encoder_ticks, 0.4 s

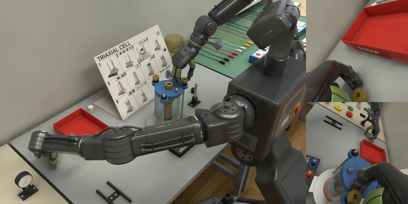R joints 144 21 -127 119 132 -29 0, 350 16 227, -2 -8 -100, 33 94 -8, 20, tips 15 29 124, 24 64 125, 6 63 124, -10 41 57, -22 41 51. L joints 84 59 -109 42 142 -52 -66, 561 524 16, 0 -1 -100, -87 50 0, 38, tips 15 -20 124, 24 -73 125, 6 -73 125, -10 -40 66, -22 -39 59. Torso joints 364. Base. Camera -287 909 965, 53 -59 -62, -74 -67 1
3685,2283,606,3404,3553,1717,2049,20,15,29,124,24,64,125,6,63,124,-10,41,57,-22,41,51,3006,2720,810,2529,3661,1461,1296,38,15,-20,124,24,-73,125,6,-73,125,-10,-40,66,-22,-39,59,364,0,0,2048

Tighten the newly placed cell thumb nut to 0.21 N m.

3975,2006,448,3481,3543,1872,2670,5,18,52,116,22,52,121,6,54,121,-10,43,56,-21,41,51,3010,2719,808,2532,3657,1463,1301,38,15,-20,124,24,-73,125,6,-73,125,-10,-40,65,-21,-39,59,363,0,0,2048
